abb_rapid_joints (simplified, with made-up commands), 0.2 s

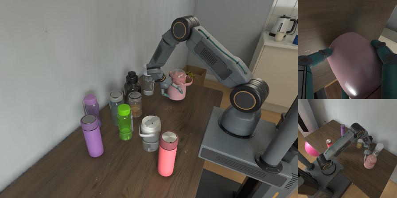R joints 16 54 98 -65 63 129, 469 -277 842, -36 -52 -77, -43 -64 63, 110, tips 0 -47 148, 65 27 149, -65 28 149. Torso joints 531. Camera 168 716 1477, 36 -74 -57, -89 -45 2
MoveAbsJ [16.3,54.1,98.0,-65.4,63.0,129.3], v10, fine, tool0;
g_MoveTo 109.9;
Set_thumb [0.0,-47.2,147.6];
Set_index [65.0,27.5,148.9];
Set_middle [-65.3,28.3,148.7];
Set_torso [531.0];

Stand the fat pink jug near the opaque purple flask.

MoveAbsJ [16.0,51.3,100.1,-66.6,63.1,128.5], v60, fine, tool0;
g_MoveTo 95.1;
Set_thumb [0.0,-41.2,146.6];
Set_index [28.0,23.5,150.9];
Set_middle [-27.4,21.3,150.7];
